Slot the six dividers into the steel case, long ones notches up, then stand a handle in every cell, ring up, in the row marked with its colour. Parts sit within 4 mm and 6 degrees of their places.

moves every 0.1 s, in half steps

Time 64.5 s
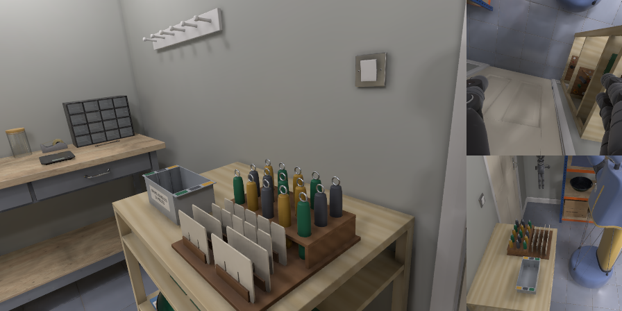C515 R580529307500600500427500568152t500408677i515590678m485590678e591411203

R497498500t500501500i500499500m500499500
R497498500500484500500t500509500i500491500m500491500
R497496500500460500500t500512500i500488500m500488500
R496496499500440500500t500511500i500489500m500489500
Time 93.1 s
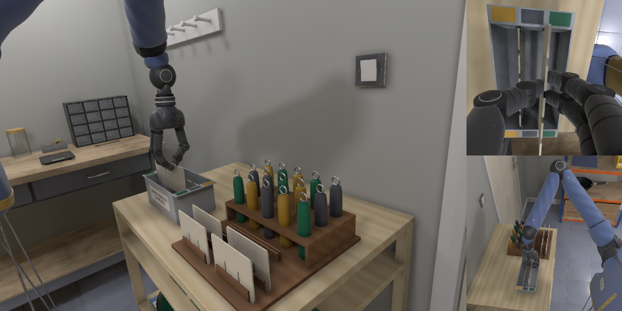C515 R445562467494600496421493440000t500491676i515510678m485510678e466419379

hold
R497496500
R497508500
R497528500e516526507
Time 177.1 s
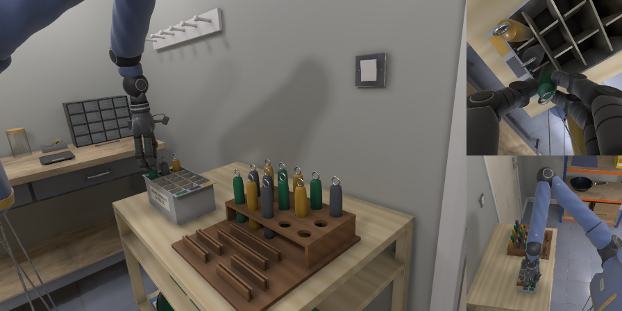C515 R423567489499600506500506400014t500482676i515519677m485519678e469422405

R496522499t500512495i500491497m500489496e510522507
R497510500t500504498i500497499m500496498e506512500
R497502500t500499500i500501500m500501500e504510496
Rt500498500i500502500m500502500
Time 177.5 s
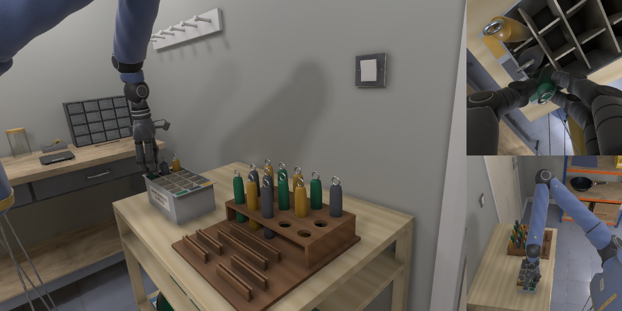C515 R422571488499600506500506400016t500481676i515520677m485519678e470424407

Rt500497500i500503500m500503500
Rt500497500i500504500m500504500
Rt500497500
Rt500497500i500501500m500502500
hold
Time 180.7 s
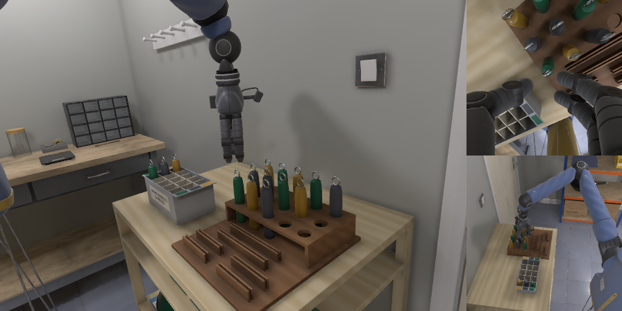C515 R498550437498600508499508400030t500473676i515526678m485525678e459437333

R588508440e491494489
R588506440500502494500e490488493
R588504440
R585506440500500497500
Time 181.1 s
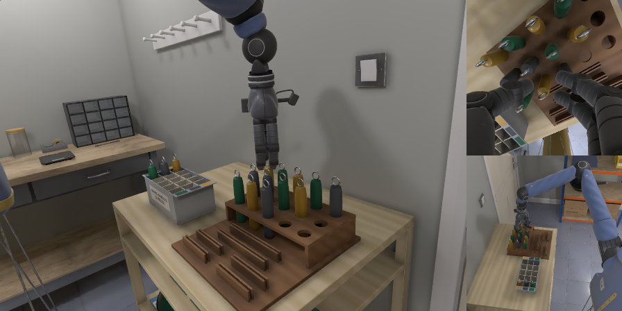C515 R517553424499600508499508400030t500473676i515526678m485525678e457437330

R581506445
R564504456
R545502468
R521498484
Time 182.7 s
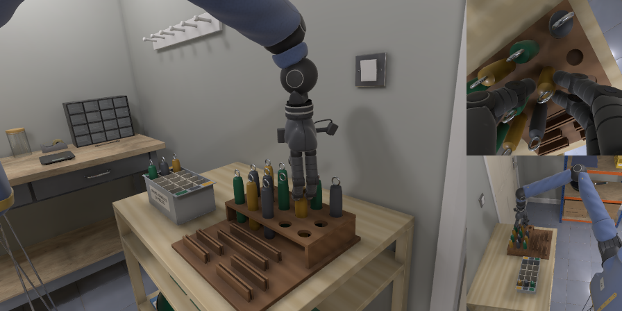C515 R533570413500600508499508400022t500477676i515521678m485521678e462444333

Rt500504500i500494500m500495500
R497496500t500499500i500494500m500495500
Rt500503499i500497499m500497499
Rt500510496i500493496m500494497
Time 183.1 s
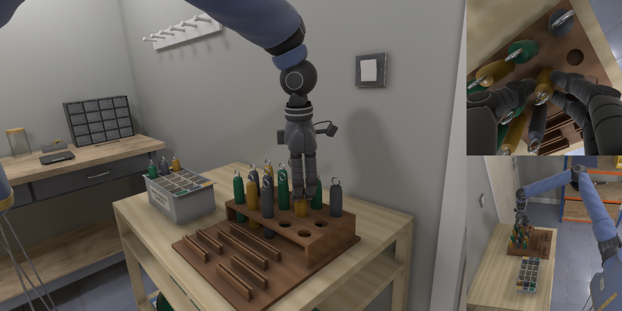C515 R533571413500600508499508400018t500477677i515517679m485518679e462444332

Rt500517494i500490495m500490496
Rt500517493i500489495m500489495
Ri500489496m500488496
Rm500487495
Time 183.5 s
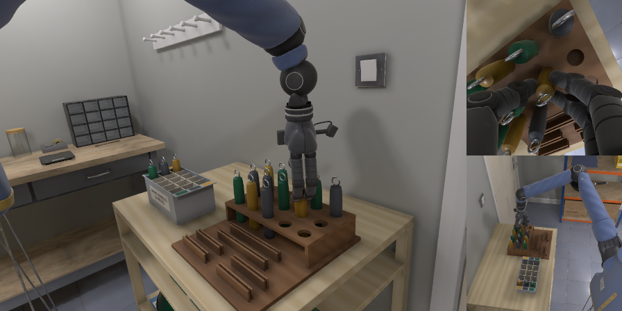C515 R533571413500600508499508400014t500480676i515516678m485518678e462444332

Rt500515494
R497484500
R497464500
R496436501
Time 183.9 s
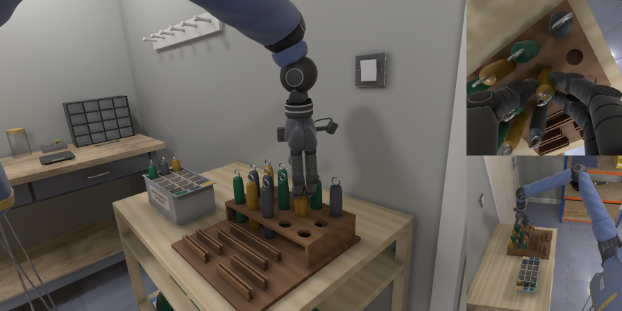C515 R533568413500600508499508400014t500480676i515516678m485518678e461443332

R494412500e487472499
R496394499e486466500
R496390499
R496388501e478432520
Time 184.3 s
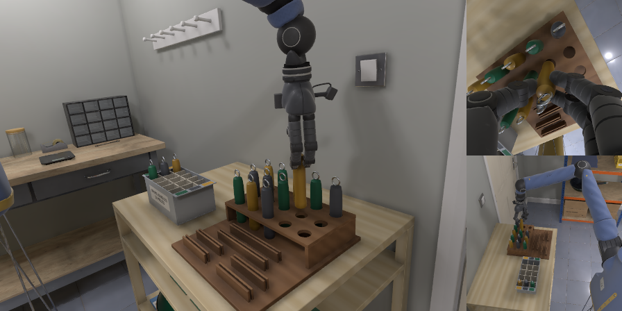C515 R533548413500600509499509400014t500480676i515516678m485518678e457435330

R494388503e471414530
R482396513
R464412529e475434526
R444440546499502501500e477440530
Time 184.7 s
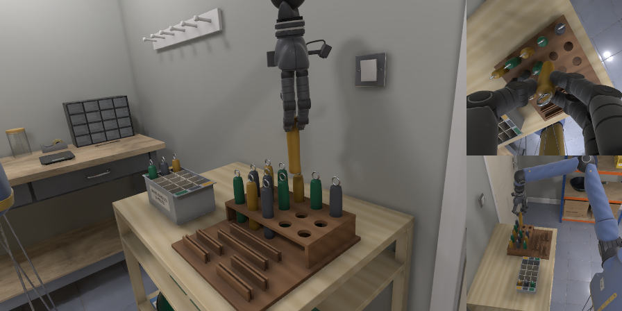C515 R530527417500600508499508400014t500481676i515516678m485518678e450418335

R429464562e486458526
R419488569e499486516
R419504572
R418514571
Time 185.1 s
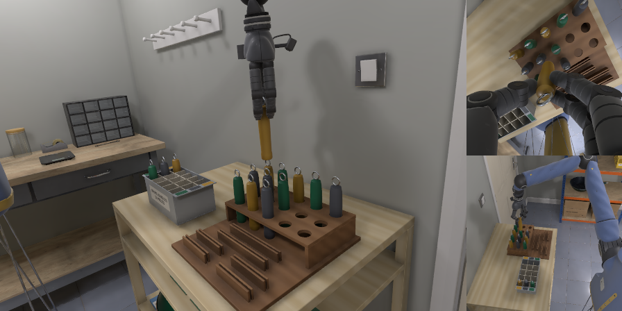C515 R514523431501600507498507400014t500481676i515516678m485518678e447412339

R418516571
R418518574
R419518572500500500500
R417518572
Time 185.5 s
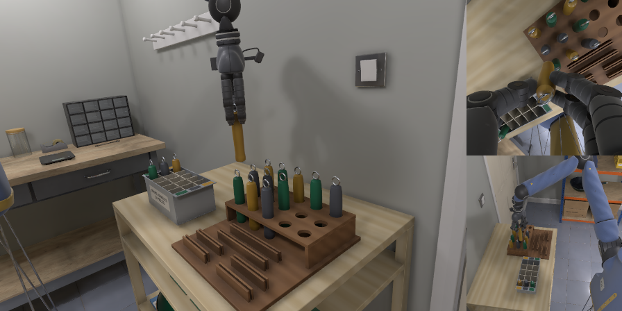C515 R497527447501600506498506400014t500481676i515516678m485518678e449409346

R418518571
R419518572501500501500e529516539
R419518572e531518543
R421520571501502501500e522504552
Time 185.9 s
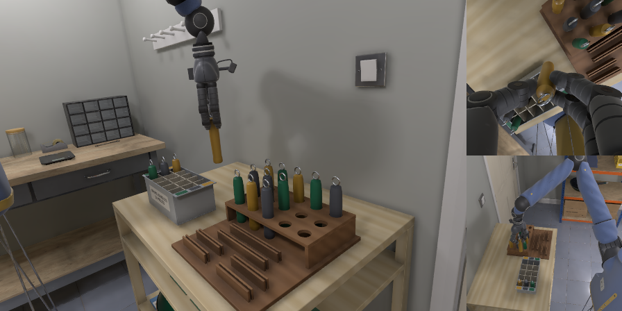C515 R480532463501600506498506400014t500481676i515516678m485518678e454409357

R417518572
R415518574
R419516572501500501500
R421518571
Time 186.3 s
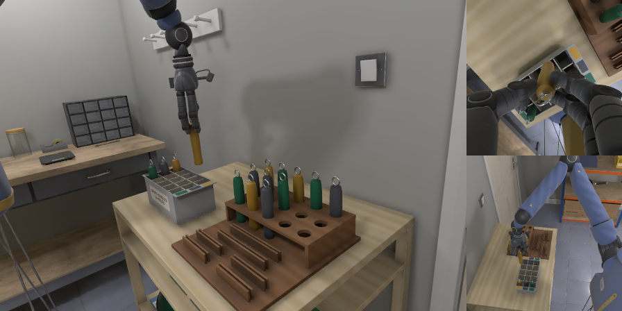C515 R463537478501600505497505400014t500481676i515516678m485518678e455404374

R422518569e524518567
R432514559e532536553
R449512545e530536540
R468506527e523528522
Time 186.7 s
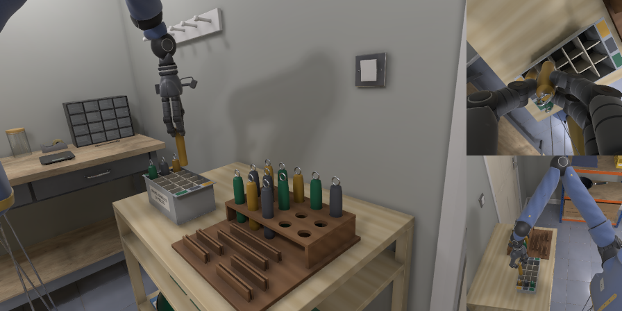C515 R449541491501600506497506400014t500481676i515516678m485518678e460407388

R483500512501500501500
hold
hold
hold
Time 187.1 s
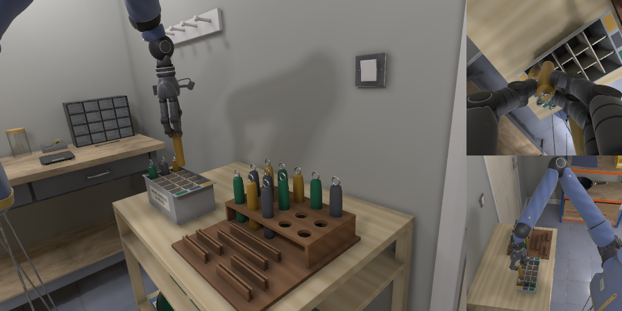C515 R447541493500600506497506400014t500481676i515516678m485518678e461409389

R500510500501496501500
R501526499501494501500
R501536499501496501500
R497538500
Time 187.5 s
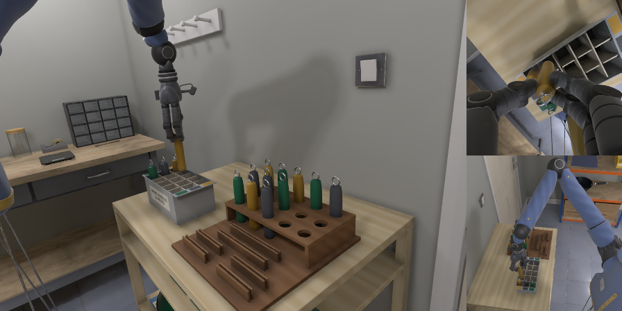C515 R448546493499600507500507400014t500481676i515516678m485518678e463411390

R497544500
R497552500e520534517
R496562499e523542522
R496568499e524542521
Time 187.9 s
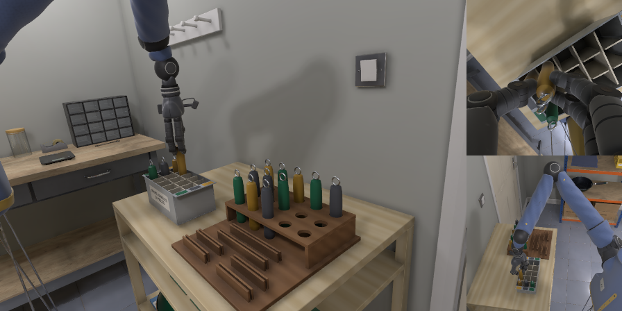C515 R448558493499600507500507400014t500481676i515516678m485518678e467417394

R497560500e522538521
R497548500e517532514
R497532500e513526510
R496520499t500511496i500492498m500489496e509520505
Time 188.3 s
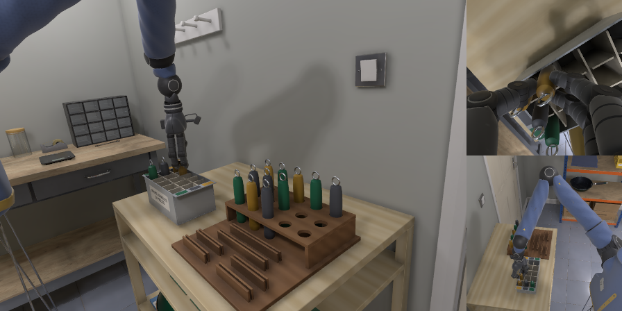C515 R448570493499600507500507400014t500481676i515516678m485518678e470423398

R497508500t500504499i500497499m500496499e506514503
R497500500t500499500i500501500m500501500
Rt500498500i500502500m500502500
Rt500497500i500503500m500503500
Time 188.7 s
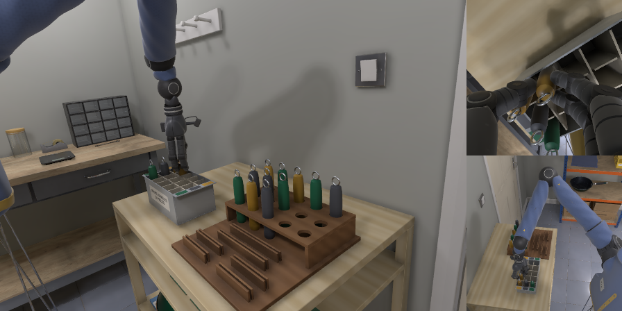C515 R448571492499600507500507400018t500478676i515518678m485520678e470424399

Rt500497500i500504500m500503500
Rm500503500
Ri500504500
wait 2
Rt500499500
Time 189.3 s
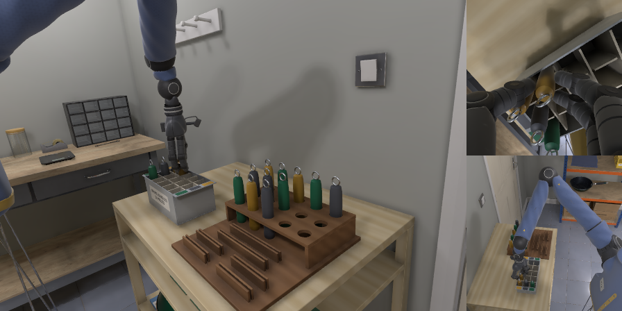C515 R448571492499600507500507400026t500475676i515524678m485524678e470424399

Ri500501500
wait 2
R497476500
R497450500t500498500i500501500m500502500
R496420499
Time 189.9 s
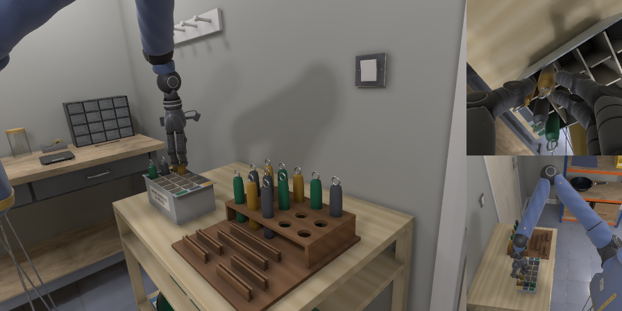C515 R448564492499600507500507400028t500474676i515524678m485524678e469422397

R496404499i500501500e477460464
R500404494e478466459
R510416487e481472454
R530442463e488490438
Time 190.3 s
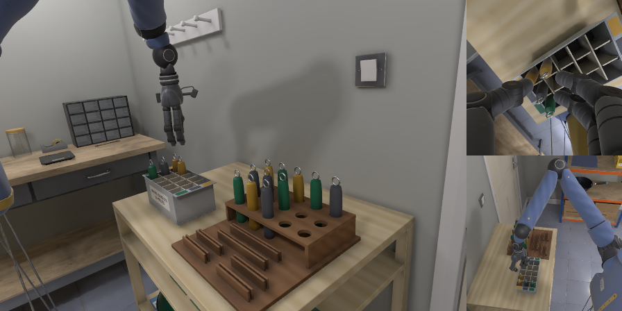C515 R450546490499600508500508400030t500473676i515525678m485525678e463413387

R550468440e496510418
R561490425e503530411
R568504418499500499500e504538409
R569510419e504542415
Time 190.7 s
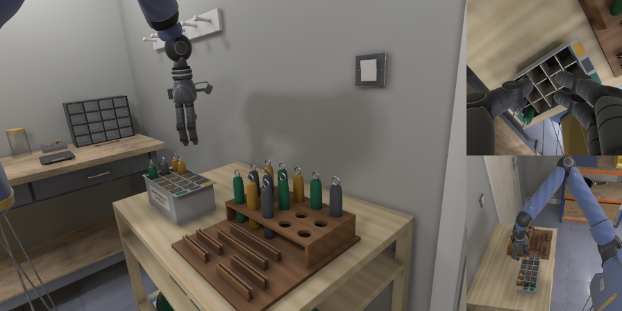C515 R462544476499600508500508400030t500473676i515525678m485525678e463418368

R569512419
R568512418
R568512418
R569512417500502497500e494554419
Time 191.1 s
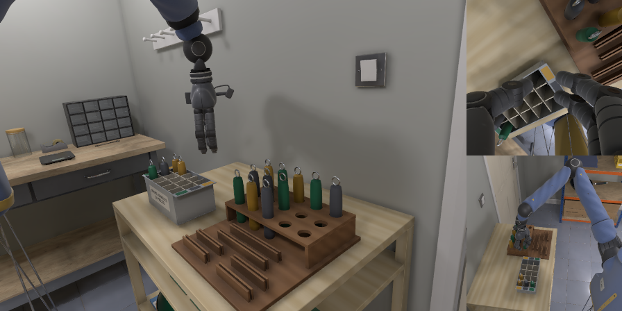C515 R479548456498600508500508400030t500473676i515525678m485525678e462427349

R569512417e494558422
R571512415e493556429
R569510417e490552438
R569512417e490554444
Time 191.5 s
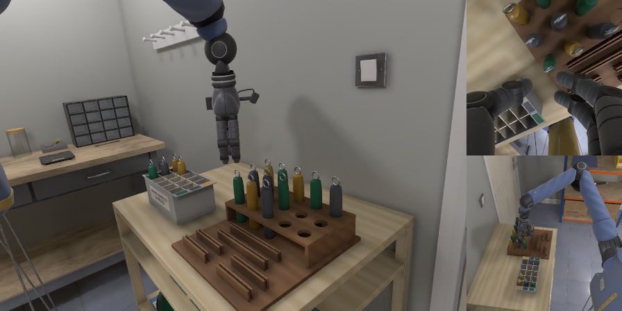C515 R495551437499600509499509400030t500473676i515525678m485525678e459439332

R568512418e489548451
R566510420e482512464
R566510422e476472479
R553504437499502496500e477452495
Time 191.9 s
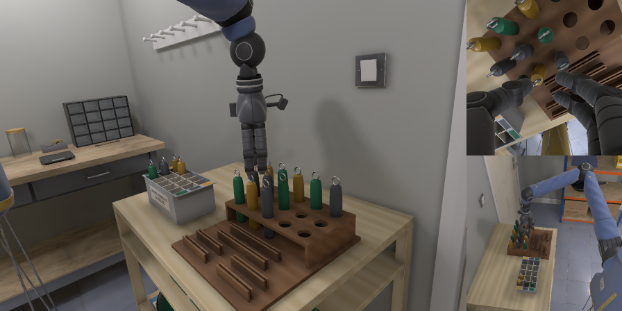C515 R509554421499600509499509400030t500473676i515525678m485526678e455443323

R536502454e483460500
R517498477e493478504
R505498491
hold
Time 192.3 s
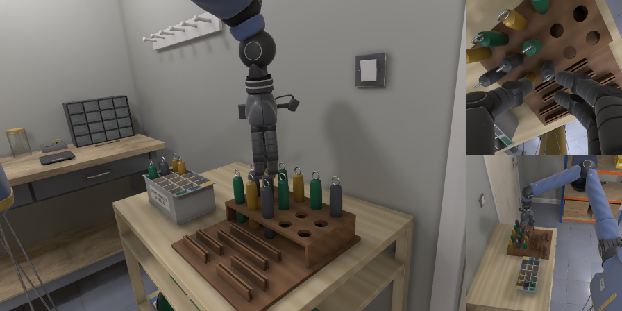C515 R513555416500600508499508400030t500473676i515525678m485525678e453436323

hold
R497512500
R496528501
R497538503
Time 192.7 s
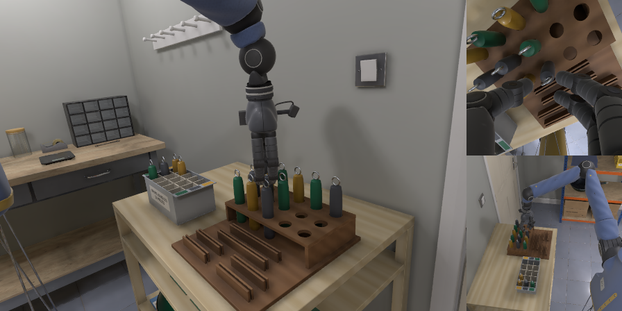C515 R513559416500600508499508400030t500473676i515525678m485525678e453438323

R499542501
R497542500
R497538500t500503500i500496500m500495500
R496528501t500504500i500495500
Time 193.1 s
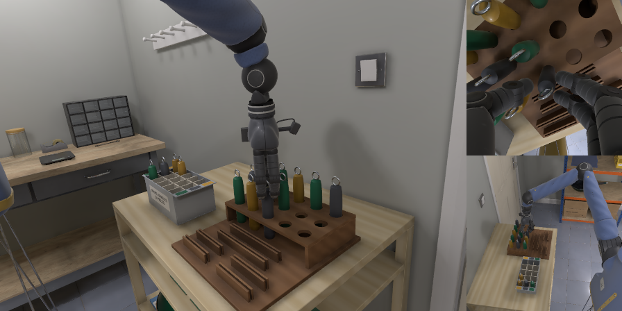C515 R513568416500600508498508400029t500473676i515525678m485525678e456442325

R497520500t500504500i500495500m500495500
R497508500t500504500i500495500m500494500
Rt500504500i500495500m500495500
Rt500501500i500495500m500494500
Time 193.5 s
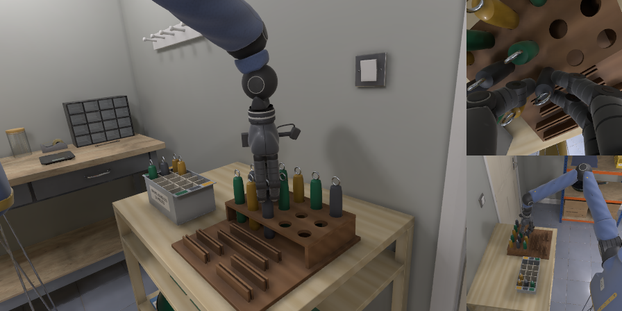C515 R513571416500600508498508400019t500478677i515518679m485519679e457443325

Ri500499499m500498499
Rt500507498i500495498m500494498
Rt500514495i500492496m500491496
Rt500518493i500489496m500487495
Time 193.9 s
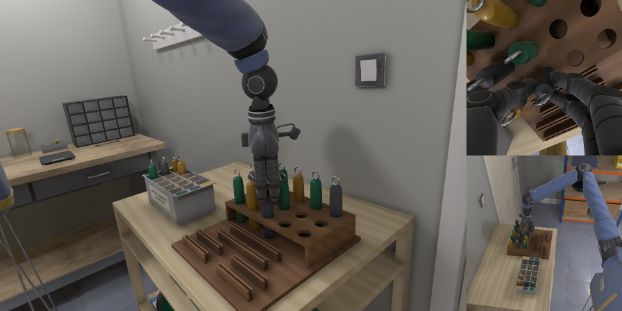C515 R513571417500600508498508400016t500479676i515517678m485518678e457443325

Ri500489496
R496492499i500488496m500486495
R497476500
R497454500
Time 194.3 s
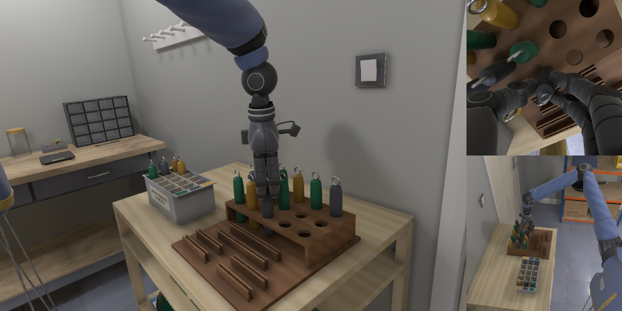C515 R513568416500600508498508400015t500480676i515516678m485518678e456442324

R496426501i500489496
R494404500
R496392499e479460499
R497390500e479458502
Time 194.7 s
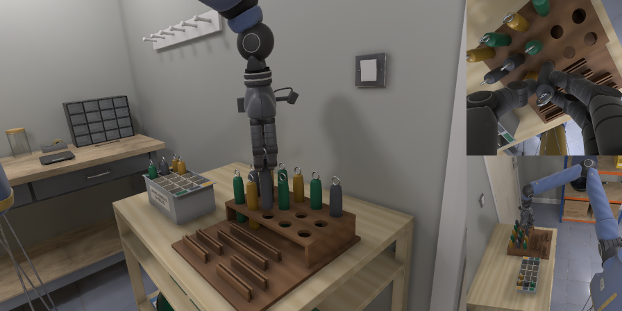C515 R513548416501600508499508400015t500480676i515516678m485518678e451434323

R496392501e479452507
R492392506e478442515
R476406519e469420529
R458424535e472424534
